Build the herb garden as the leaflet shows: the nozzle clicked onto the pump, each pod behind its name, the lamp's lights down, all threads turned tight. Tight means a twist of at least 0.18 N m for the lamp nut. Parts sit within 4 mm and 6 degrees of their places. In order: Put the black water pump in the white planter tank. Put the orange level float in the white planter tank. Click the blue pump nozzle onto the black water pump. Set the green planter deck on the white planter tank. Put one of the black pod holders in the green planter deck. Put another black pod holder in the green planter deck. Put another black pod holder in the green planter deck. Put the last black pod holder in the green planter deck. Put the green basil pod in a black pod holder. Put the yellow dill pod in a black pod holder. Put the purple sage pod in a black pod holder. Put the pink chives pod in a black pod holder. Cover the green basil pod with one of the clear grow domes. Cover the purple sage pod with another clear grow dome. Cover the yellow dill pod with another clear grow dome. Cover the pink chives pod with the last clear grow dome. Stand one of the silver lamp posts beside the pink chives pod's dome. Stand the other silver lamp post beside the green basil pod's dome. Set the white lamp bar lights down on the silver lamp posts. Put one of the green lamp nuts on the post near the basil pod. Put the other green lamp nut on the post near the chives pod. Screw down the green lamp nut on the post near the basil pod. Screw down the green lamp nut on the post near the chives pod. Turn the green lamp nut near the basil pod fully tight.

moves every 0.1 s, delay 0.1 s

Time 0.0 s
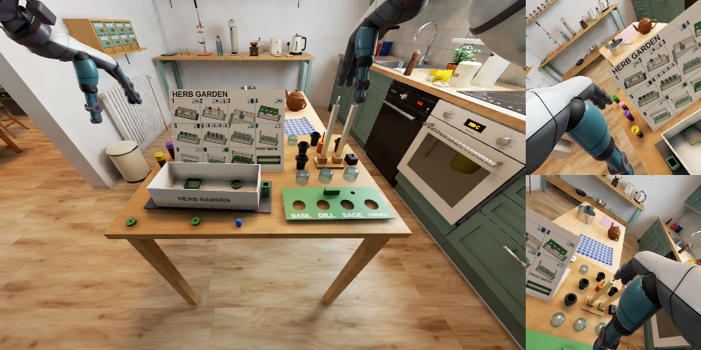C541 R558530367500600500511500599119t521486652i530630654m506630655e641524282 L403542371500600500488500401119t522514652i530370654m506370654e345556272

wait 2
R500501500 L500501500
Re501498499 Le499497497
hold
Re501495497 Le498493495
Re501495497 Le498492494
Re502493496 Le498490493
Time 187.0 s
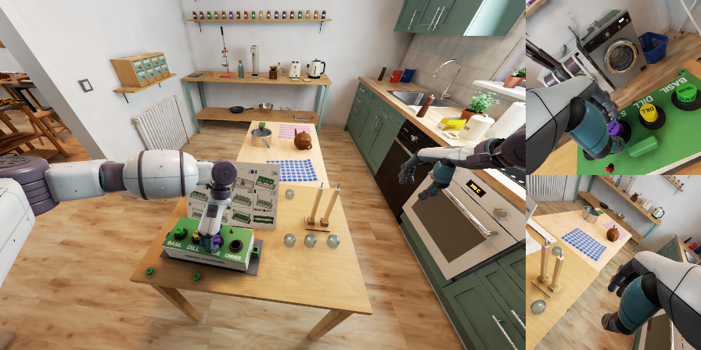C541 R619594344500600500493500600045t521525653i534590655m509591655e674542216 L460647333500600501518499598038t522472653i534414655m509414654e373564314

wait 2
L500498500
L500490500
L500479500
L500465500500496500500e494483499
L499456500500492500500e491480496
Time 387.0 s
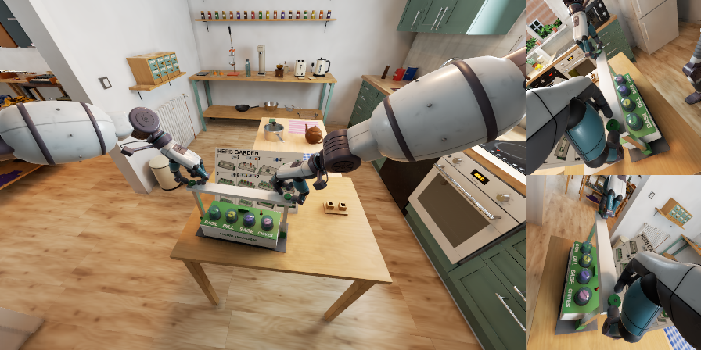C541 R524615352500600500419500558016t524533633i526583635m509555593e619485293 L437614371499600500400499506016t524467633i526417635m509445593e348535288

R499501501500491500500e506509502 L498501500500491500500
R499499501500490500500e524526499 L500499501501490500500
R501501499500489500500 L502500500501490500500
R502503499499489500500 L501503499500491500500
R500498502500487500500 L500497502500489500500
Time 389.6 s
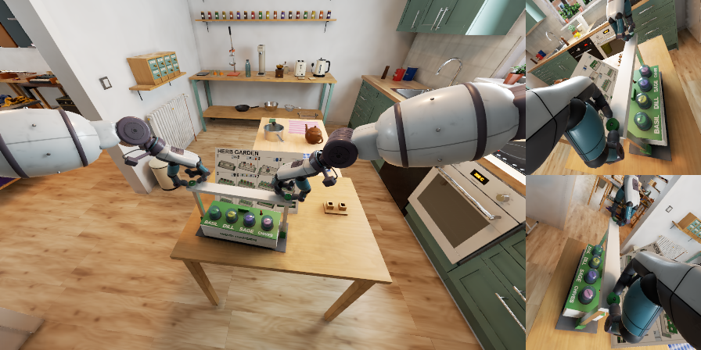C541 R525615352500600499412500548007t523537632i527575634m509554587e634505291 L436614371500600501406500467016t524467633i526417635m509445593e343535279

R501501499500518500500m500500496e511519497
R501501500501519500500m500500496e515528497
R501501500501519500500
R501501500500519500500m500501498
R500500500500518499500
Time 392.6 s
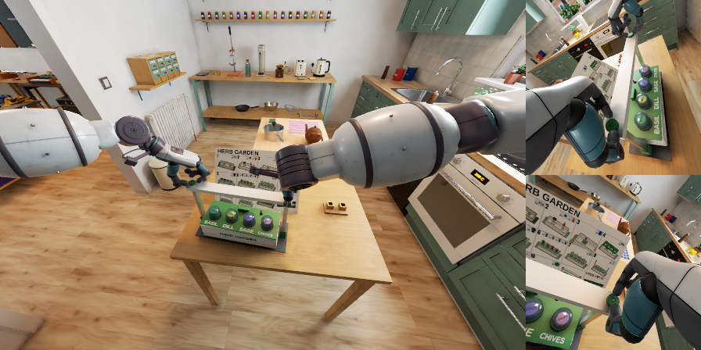C541 R526614351499600500538500593008t521537633i527575635m509556579e623520306 L436614371500600501406500467016t524467633i526417635m509445593e343535279

R499502500500504499500
R498502499499504499500
R498502499499504499500
R499502500499504500500t508514494
R499502500499505500500
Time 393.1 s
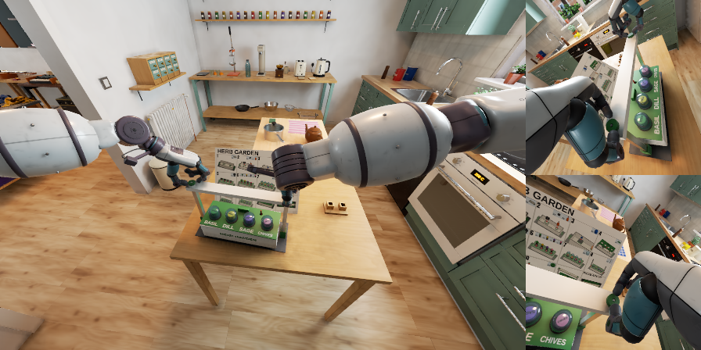C541 R526614351500600500542500591008t521537633i527575635m509556579e621520307 L436614371500600501406500467016t524467633i526417635m509445593e343535279

R499500500500499500500
hold
hold
hold
hold
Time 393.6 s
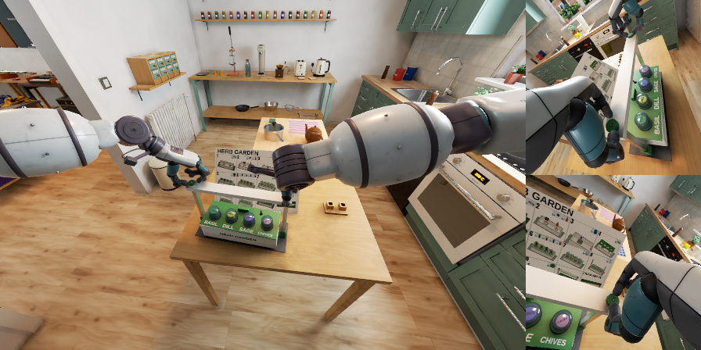C541 R526614351499600500542500591008t523537633i527575635m509556579e622521307 L436614371500600501406500467016t524467633i526417635m509445593e343535279

R499500500500500500500
hold
hold
hold
Rt504509496i501492496 L499501501t500498500i500502500
Rt501502499i500498499 L498501501t500495500i500505500
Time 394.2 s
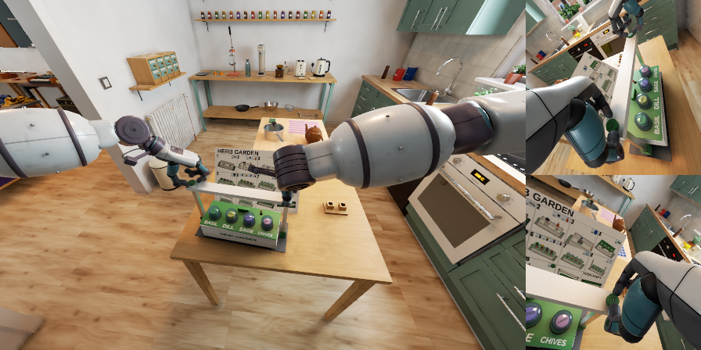C541 R526614351499600501542500591008t523537633i527575635m509556579e622521307 L436614371500600501406500467016t524467633i526417635m509445593e343535279

Rt500499500i500501500 L498501501
Li501505500
Rt500498500i500501500 Lt500503500i501505500
Rt500498500i500501500 L500500500500501500500t500499498i501504498m500500498
Rt500496500i499504500 L500500500500507500500t501492496i502508495m500501496
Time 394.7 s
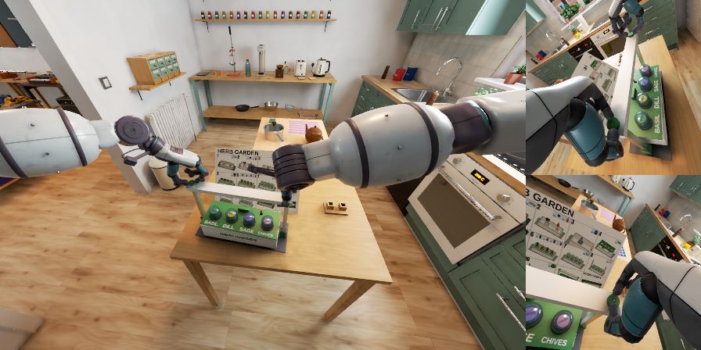C541 R526614351499600501542500591011t523535633i526577635m509556579e622521307 L436614371500600501405500467010t524465633i527423635m509445593e343535279

Rt501494501i499508500m500499505 L500500500500514500500t501486494i502512493
Rt501496501m500498509 L500500500500518500500i502511495m500500496
Rt501499500m500498509 L501500501500518500500t501486495i502513494m500500496
Rt500502500m500500507 L501500500499518500500m500500496
Rm500500505 L501500499499518500500i502514494m500500496e509498515
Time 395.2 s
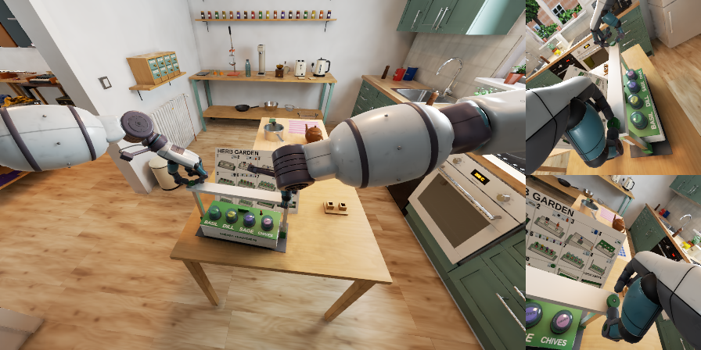C541 R526614351499600501542500591019t524530633i525585635m509554588e622521307 L436614371500600501400500493007t525462632i527423635m509446586e346536283

Rt500501500 L501501500500518500500m500500496
Rm499500502 L501501500500518500500
L501501500499518500500m500500497
L500501500499518501500e512498517
L500501500500518501500m500499498
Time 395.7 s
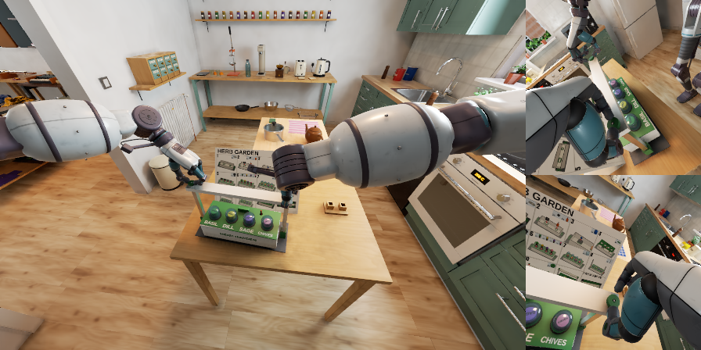C541 R526614351499600500542500591017t524532633i525585635m508554592e622521307 L437614371500600501404500529007t525462632i526423635m509446580e352536293

L500501499500518500500
L500501499499518500500
L500501499499518500500e513497516
L500501500500518501500
L500501499500517501500
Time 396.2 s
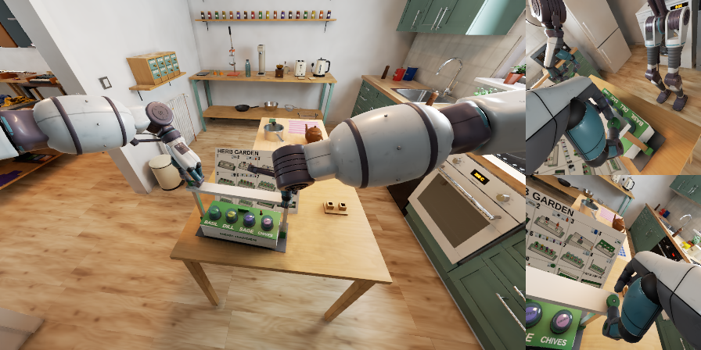C541 R526614351499600500542500591017t524532633i525585635m508554592e622521307 L437614371500600501419500559007t526462633i526423635m509445580e358535301

L499502499500513501500
L499502500500509500500
L499501500500507500500
L499501499499506500500
L499501499500506500500
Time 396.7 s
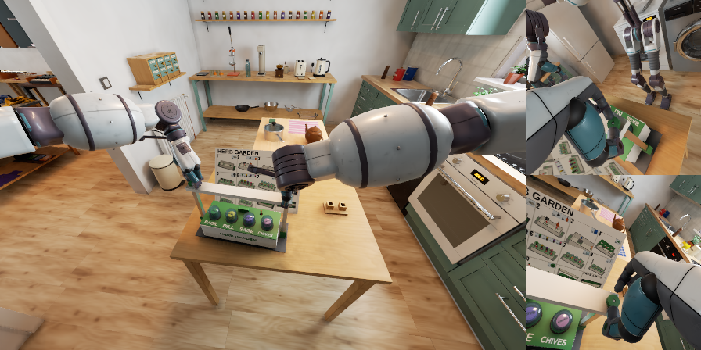C541 R526614351499600500542500591017t524532633i525585635m508554592e622521307 L437614370500600501430500572007t526462632i526423635m509445580e361536305

L499501499500506500500
L498501499500506500500
L498501499500506500500
L498501499500506500500e504496504
L498501499500506500500i503515492m500499499
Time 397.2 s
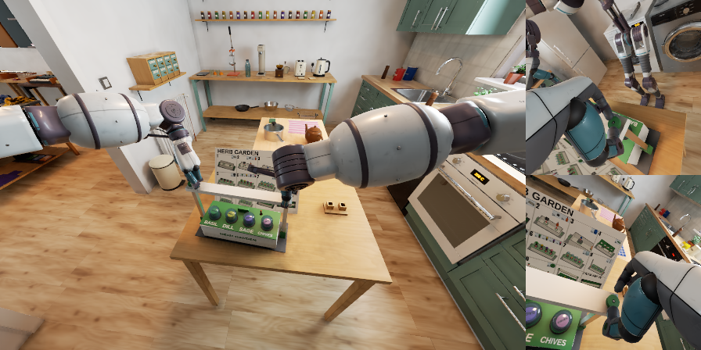C541 R526614351499600500542500591017t524532633i525585635m508554592e622521307 L438614370500600501438499578007t526461632i526423635m509445580e362536306

L498501499500507500500
L497501499500507500500
L497501499500508500500
L497501499500509500500
L497501499499508500500
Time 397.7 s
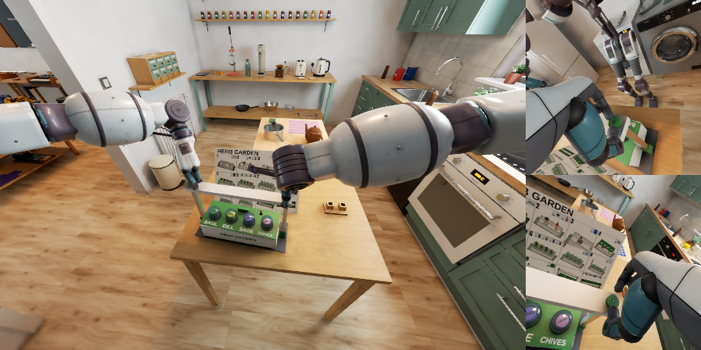C541 R526614351499600500542500591017t524532633i525585635m508554592e622521307 L438614370500600501450499587007t526461632i526423635m509444579e365535309

L496501499499505500500t499488495
L496501499500504500500
L496501498500504500500
L496501498500503500500
L495501499500503500500
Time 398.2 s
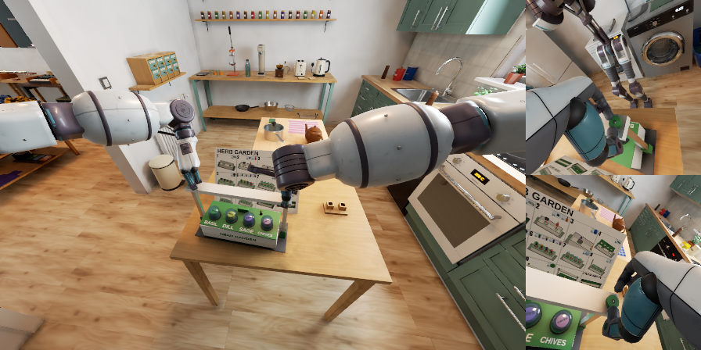C541 R526614351499600500542500591017t524532633i525585635m508554592e622521307 L438614370499600500457499590006t525460632i526424635m509444579e367535311

R499500500 L495501499500504500500
L499500500500500500500
hold
hold
hold
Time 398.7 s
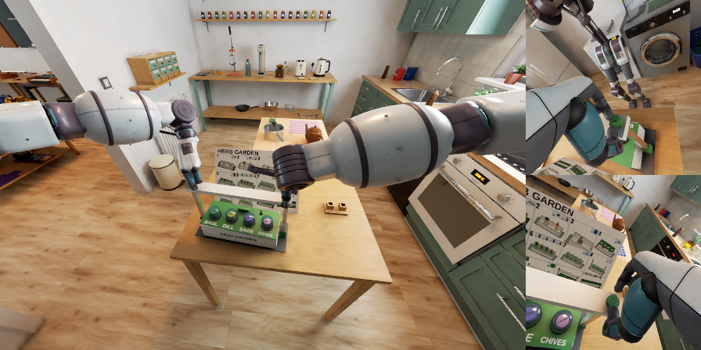C541 R526614351499600500542500591017t524531633i525585635m508554592e622521307 L439614370499600501458499591006t525460632i526424635m509444579e368535311

hold
L500500500
hold
Lt500487495i503516492
hold
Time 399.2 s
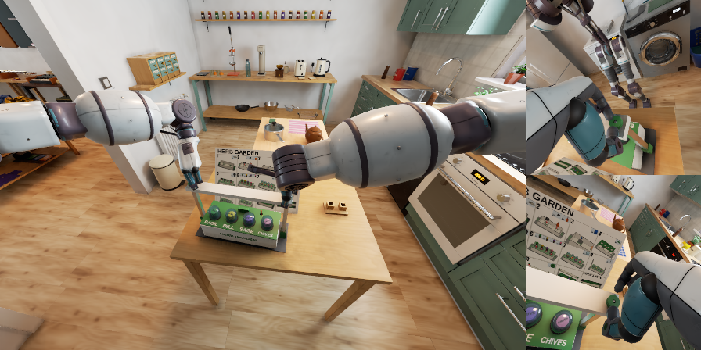C541 R526614351499600500542500591017t524531633i525585635m508554592e622521307 L439614370499600501458499591006t525460633i527425635m509444579e368535311

L500500500
hold
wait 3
L500500500500500500500
hold
hold
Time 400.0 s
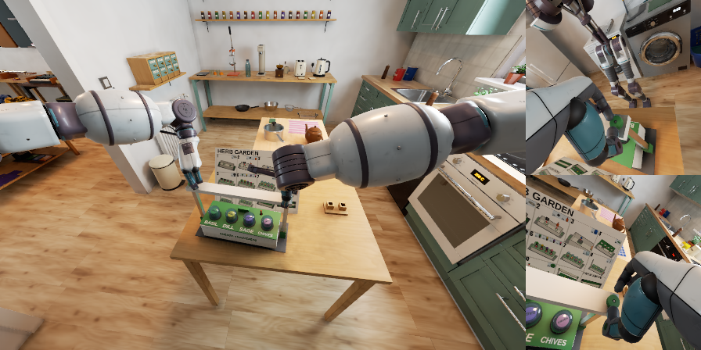C541 R526614351499600500542500591017t524531633i525585635m508554592e622521307 L439614370499600501457498590005t525460633i527425635m509444579e368535311

hold
L498500499499501499500t500491497i502510495
L496500499499502499500t500498499i500503499
L496500499500503500500t500501500i500499500
L497501500500503500500
L498501500500501500500t500501500i500500499
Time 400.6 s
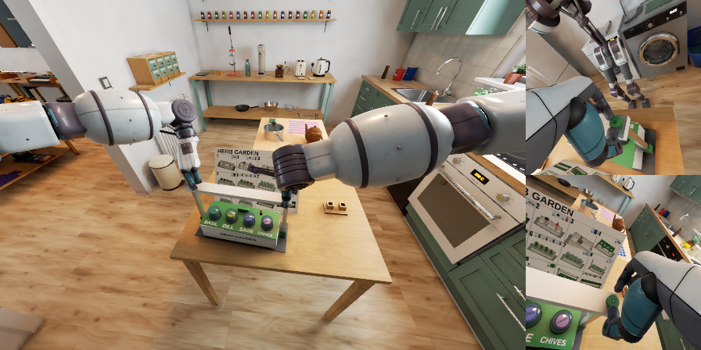C541 R526614351499600500542500591017t524531633i525585635m508554592e622521307 L438614370499600501461499592008t524461633i526423636m509444579e368535311

R499500500 L498501500500498500500t500501500
L496501500500491500500t501504500i500498499
L495501499500483499500t500508501i499493499m500501505
L495501500500469499500t500507500i499493499m500502509e479502479
L497500501500457499500t500503500i500496500m500502509e472501470
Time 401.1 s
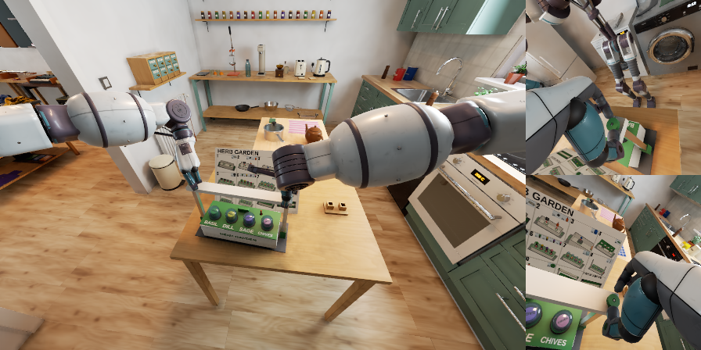C541 R526614351499600500542500591017t524531633i525585635m508554592e622521307 L437614370499600501438499579017t524468633i526416635m509445584e363536306

L498499501500451499500t500499500m500500507
L498499500500450499500i500501500m500500505e467502458
L498499501501449499500i500501500
L499498501501450499500m500500502
L499500500501455499500e476500461
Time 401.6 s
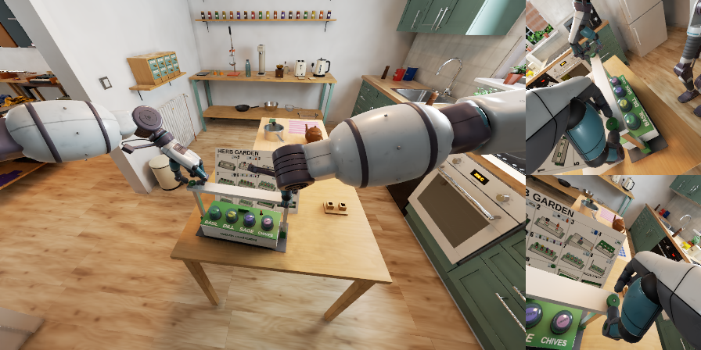C541 R526614351499600501542500591017t524531633i525585635m508554592e622521307 L436615371498600500400498509016t524468633i526416635m509446592e350537291

L499499500502460499500
L499499500502464498500
L499500500501469498500
L499500500501476499500e494498487
hold
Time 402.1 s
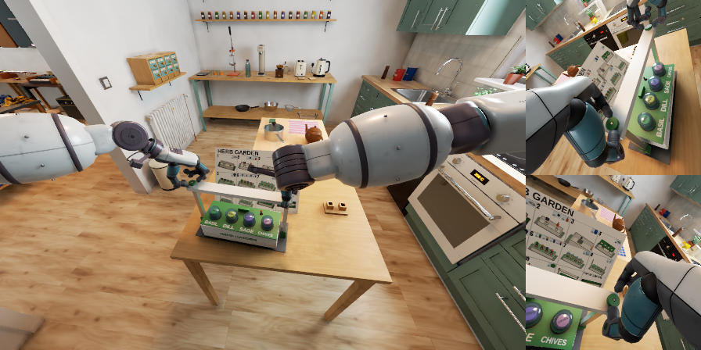C541 R526614351499600500542500591017t524531633i525585635m508554592e622521307 L436614371500600500418500443016t524467633i526416635m509446592e341536275

L500500501501496500500
hold
L500500500
hold
hold
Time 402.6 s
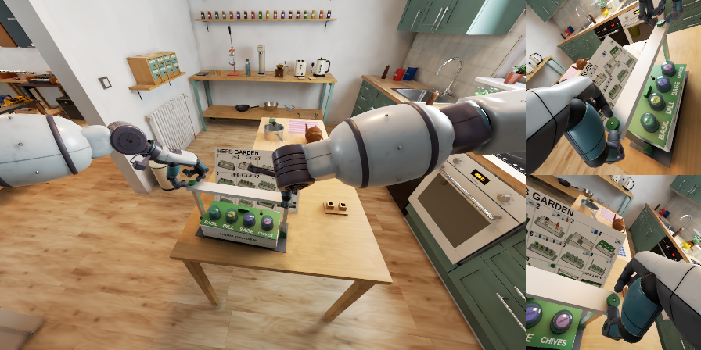C541 R526614350499600500542500591017t524531633i525585635m508554592e622521307 L435614371500600501420500440016t524467633i526416635m509446592e341536274

L501500500
L502500499t499496500i500504500
hold
Lt500496500i501504500
Lt500502500i500504501
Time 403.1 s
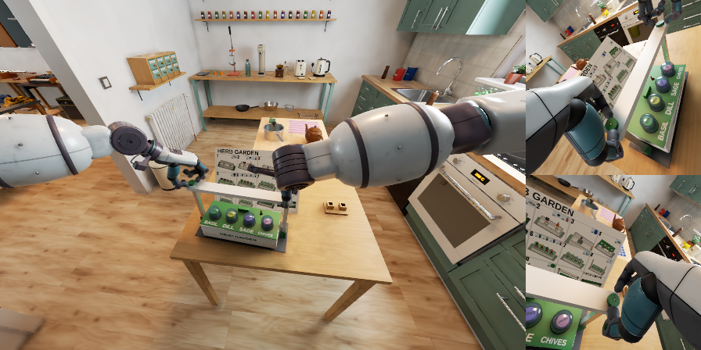C541 R526614350499600500542500591017t524531633i525585635m508554592e622521307 L436614370500600501420500440011t524464633i526420635m509446592e341536274

L500500500500502500500i500500501
L500500500500508500500t501496498i501504498m500500499
L500501501499514500500t502489496i502509495m500500496
L501501501499517500500t502484494i503514493
L501500501500518500500t501487495i502513494m500500496
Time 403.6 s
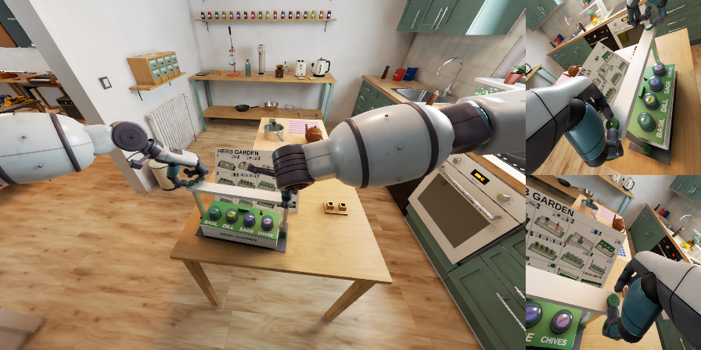C541 R526614351499600500542500591017t524531633i525585635m508554592e622521307 L436614371500600500412500452008t525463632i527423634m509446590e341536275

L501500500500518500500t501487495m500500496
L502500499500518500500t500487495i502513494m500500496e507498513
L502500500500518500500i503514494m500500496
L501501500500518500500t499487494m500500496
L502501500499518500500
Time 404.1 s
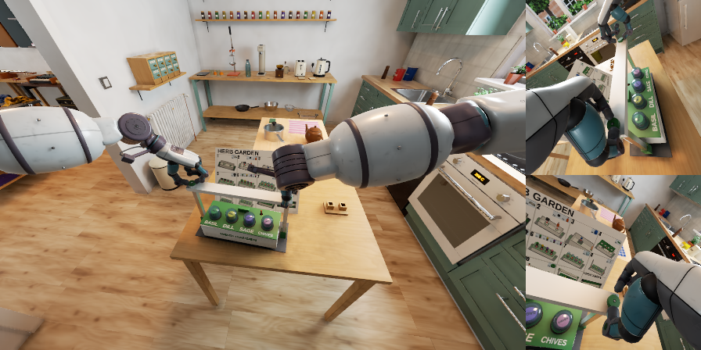C541 R526614351499600501542500591017t524531633i525585635m508554592e622521307 L436614371500600501402500483007t527462633i527424635m509446583e344536281

L501501500499517500500t498486494m500500497
L501502500500513500500
L501502499500509501500m500499498
L499500499500497500500
hold
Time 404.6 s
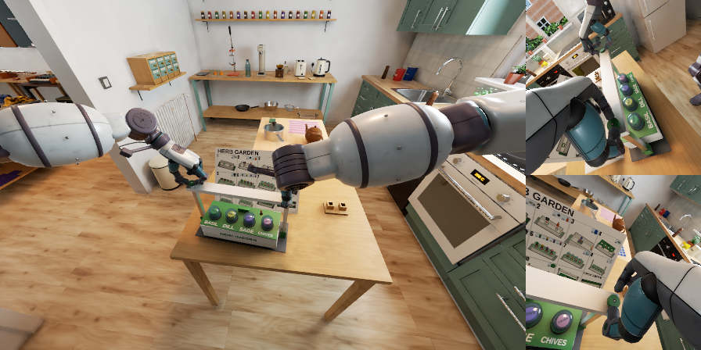C541 R526614351499600500542500591017t524531633i525585635m508554592e622521307 L437614371500600501400500502008t527462633i527424635m509445579e347537286

hold
hold
hold
R500491500t500497500i499503500 Lt499492497i501507497
R501480500500499500500 L500500500t500499500i500501500
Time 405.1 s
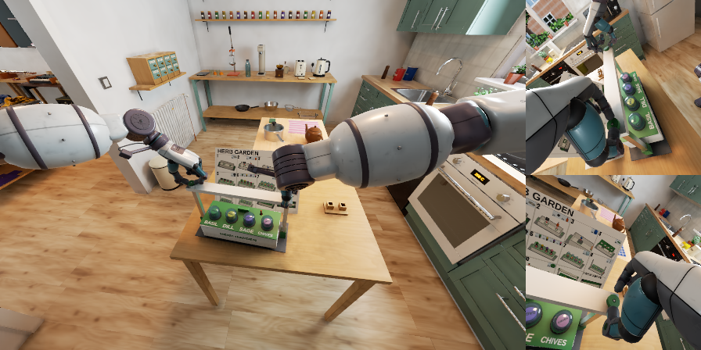C541 R526613350499600500542500591018t524531633i525586635m508554592e622520306 L436614371500600501400500499008t526462633i528424635m509445579e347537285

R505468500500494500500i500502500e513481485 Lt500501500i500499500
R512463499500489500500e524478475
R521463498500485500500e535482465 Lt499501500i500499500
R529470498500483500500e542491458 L501499500t500502500
R533475498500483501500e544497453 L501491500t500505500i500496500
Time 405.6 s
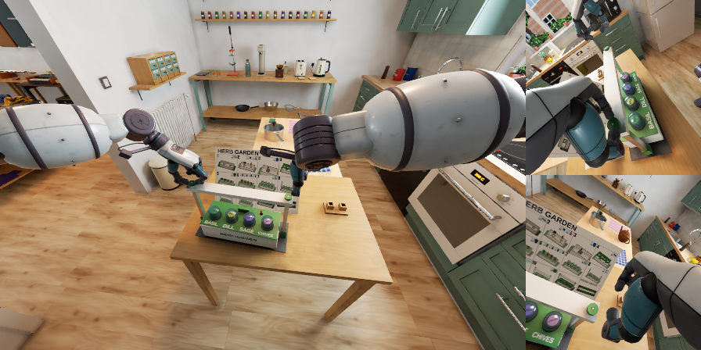C541 R532597350500600501526500597022t524529633i525588636m508554592e632512297 L437614370501600501400501500010t526464633i527422635m509445579e347537285

R535479499500483501500e542500451 L500482500500499500500t499509500i498490499m500501506
R535481498499483500500 L498472500500495500500t498507500m500500507
R533485496499485500500 L494467499499490500500t498503500i498495500m500500507
R526490497500490501500 L486469500500487500500m500500507e491492482
R517498498500494501500 L478480499500486500500m500500506
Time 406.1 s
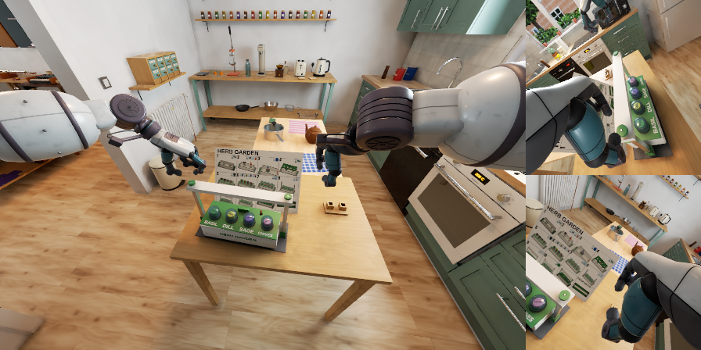C541 R550587349499600500497500600022t524529633i525588636m508554592e653513272 L435601371500600501401501490023t524472633i525412635m509445587e345535282

R508501500500497500500 L471489500500485500500m500500504
L467494500499484500500m500500502
L465494500500483500500
R499500500 L466491500500483500500
L470483500500483500500
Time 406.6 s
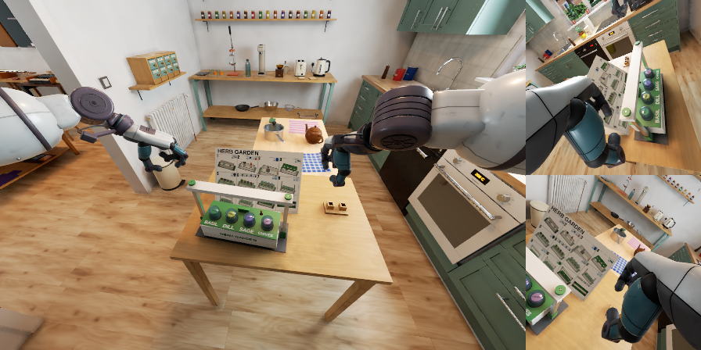C541 R553587349499600500493500600022t524529633i525588636m508554592e657515266 L419595370500600501408501461023t524472633i525412635m509446592e338536267

L475478501500485501500
L484480501500489501500
L491486501500494500500
L496493501500497500500
hold
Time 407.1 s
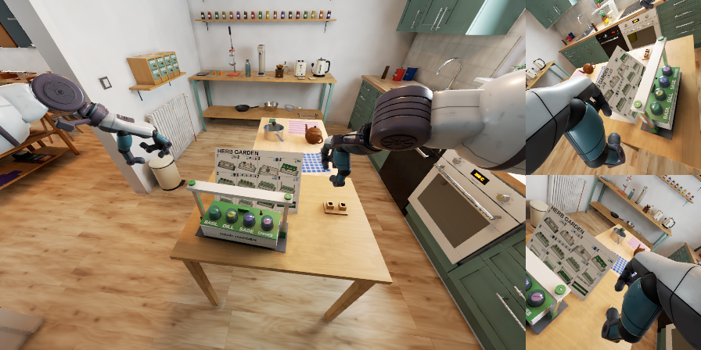C541 R553587349499600500493500600022t524529633i525588636m508554592e657515266 L409586370500600501418501443023t524472633i525412635m509446593e335538258

hold
L501500500
hold
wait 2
L500501501
hold
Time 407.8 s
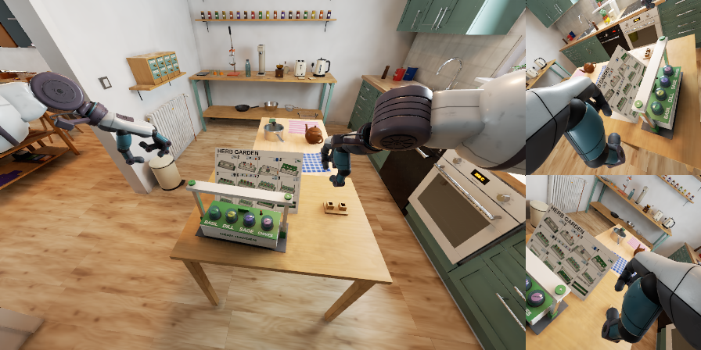C541 R553587349499600500493500600022t524529633i525588636m508554592e657515266 L409586371500600501418500443023t524472633i525412635m509446593e335538258

hold
hold
R503501499t500504500i500496500
R505505497t500505500i500495500
R506520495501500500500i500495500
R505536493502500500500i501495500e505517498
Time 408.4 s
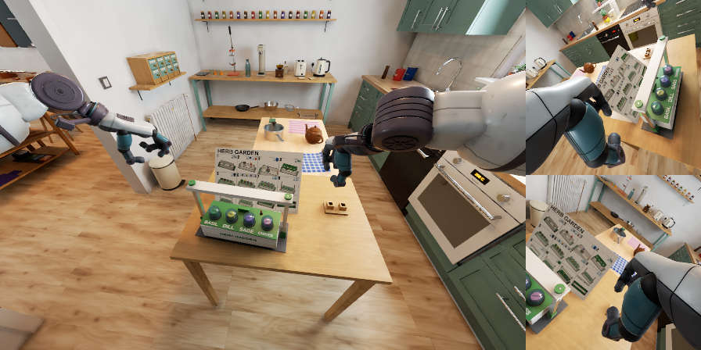C541 R554588348499600500493500600017t524532633i525584636m508554592e658516265 L409586371500600501418500443023t524472633i525412635m509446593e335538259

R501549490506501499500t500502500i501495500e502524504
R495553488511502498500t500502500i501495500e501531509
R488556486515502498500t500503500i500495500e497539516 L500501500
R482554486517502498500t500503500i500495500e492544524
R477551486518502498500t500503500i500495500e484548532
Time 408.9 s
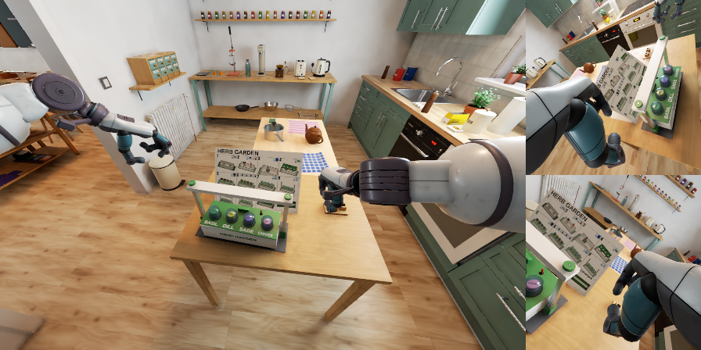C541 R552615343502598517495483598008t524536633i526576636m508554592e657535271 L409587371500600501418500443023t524472633i525412635m509446593e335538259

R473550485519502497500t500503500i501494500e475556539
R468546486520502497500t500504500i501494500e466561543
R464545485519503497500t500504500i501494500e456566546
R460542486519503497500t500504500i500495500e447568544
R456539486518502497500t500505500e440567540
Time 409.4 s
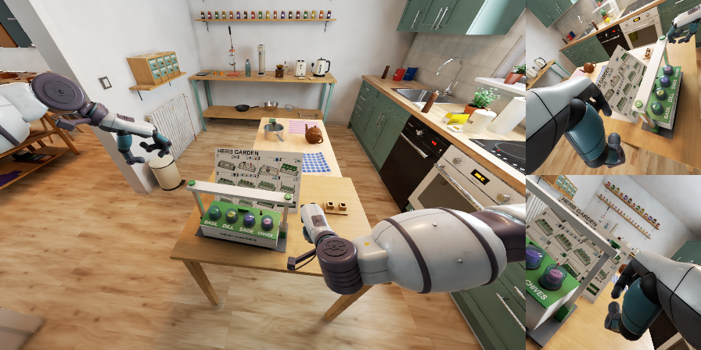C541 R536639336507587549497451587000t524542634i528567636m508554592e638566293 L409586371500600501418500443023t524472633i525412635m509446593e335538259

R454536486517502497500t500505499e435564534
R454533487515502496500t500505499
R460526490512502497500t500505500e450557507
R469522492508502498500t500504500e470553490
R484519495504501499500t500500499i500499499e490542481
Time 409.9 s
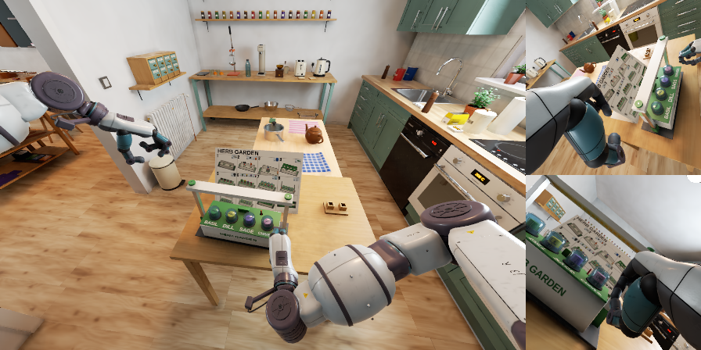C541 R516653331512572568497431573000t524548633i528566636m508554592e614592302 L409586371500600501418500443023t524472633i525412635m509446593e335538258

R495516498502500500500t501501499i501497498m500500498e502528480
R500510500501499500500m501500496e505514487
hold
R500501500t500502499i500498499m500500496
hold
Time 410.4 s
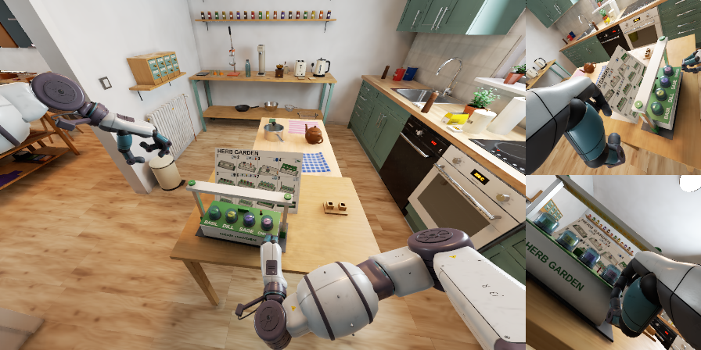C541 R511660330514569571497428570000t524548633i528565636m509554589e612606295 L409586371500600501418500443023t524472633i525412635m509446593e335538259

R500500501m500500498
R501499504m500500499e503501497
R502498507e506503494
R502498507e507504492
R501499506e506505492
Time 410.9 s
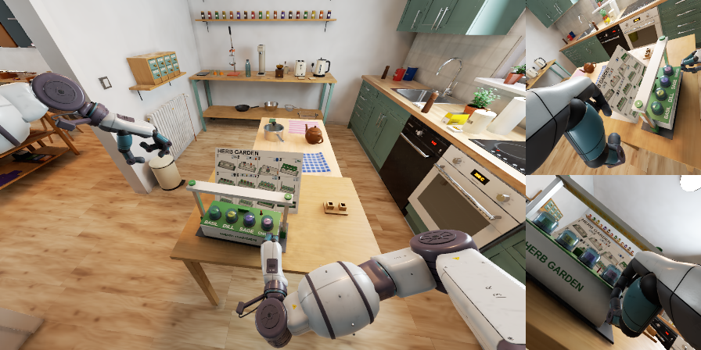C541 R512659332514569571497429570000t524548633i528565636m509554586e614607293 L409587371500600501418500443023t524472633i525412635m509446593e335538259

R501499505e506506491
R501501503t500501499e505507491
R501500503i500499499e505506491
R501500504m500500499e504506491
hold
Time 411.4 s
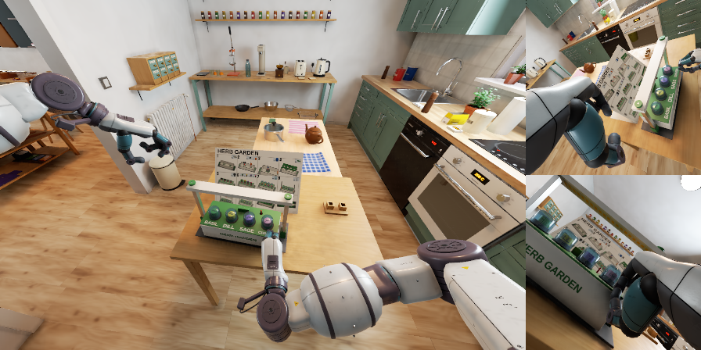C541 R512659334514569571497428570000t524548633i528565635m509554586e617610289 L409586371500600501418501443023t524472633i525412635m509446593e335538259

hold
hold
R499499493t500501500e502509491
R498497485t500496500i499505500m500500502e505517481
R503493480t500488501i498515501m500500503e510518475
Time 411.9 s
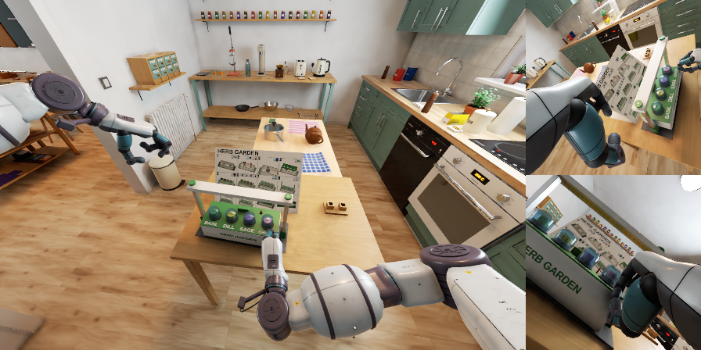C541 R512659334513569571497428570000t524548633i528565635m509554585e617611287 L409587371500600501418500443023t524472633i525412635m509446593e335538258

R509486481t500483501i497520500e516512473
R518481483t500485502i498516500m500500503e525508467
R524476486t500492500m500500505e530498469
R528475487e530488478
R526475488t500500499e528482485
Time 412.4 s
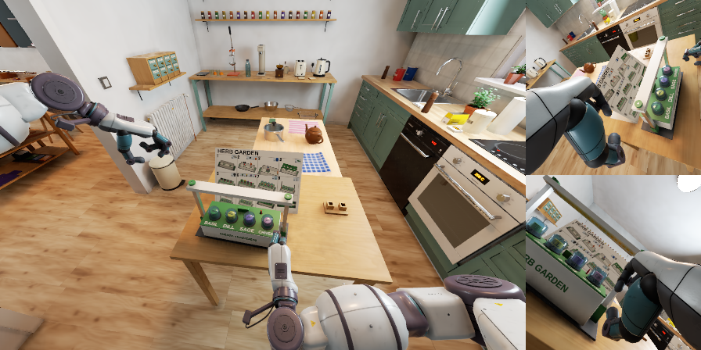C541 R520649324513569571497429570020t524530634i525587635m509554591e630615270 L409586371500600501418501443023t524472633i525412635m509446593e335538259

R521482490e522485489
R515486493
R507493496i500499500
hold
R500500500
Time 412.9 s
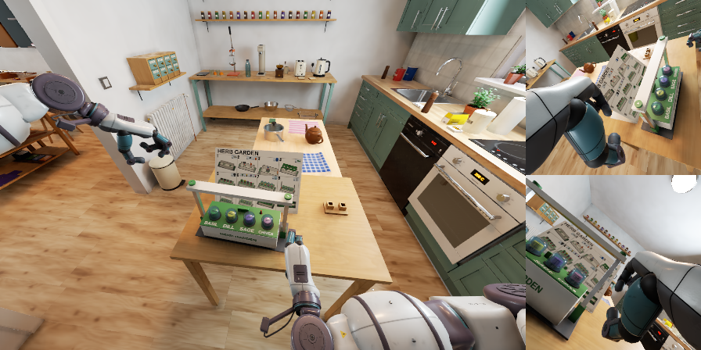C541 R528642320513569571497428570020t524530633i525587635m509554593e637610266 L409587371500600501418500443023t524472633i525412635m509446593e335538259

hold
hold
hold
hold
hold
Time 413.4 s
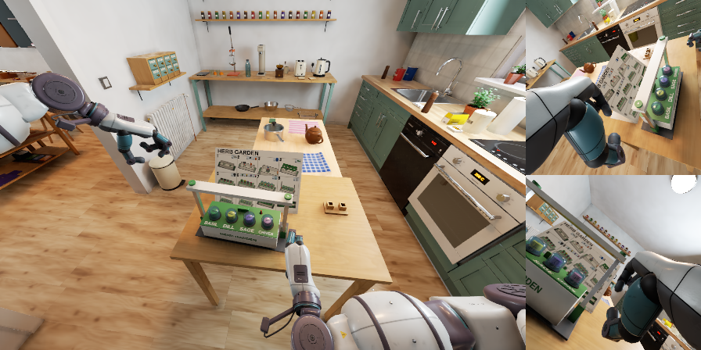C541 R528642320513569571497428570020t524530633i525586635m509554593e637610266 L409587371500600501418500443023t524472633i525412635m509446593e335538259

hold
hold
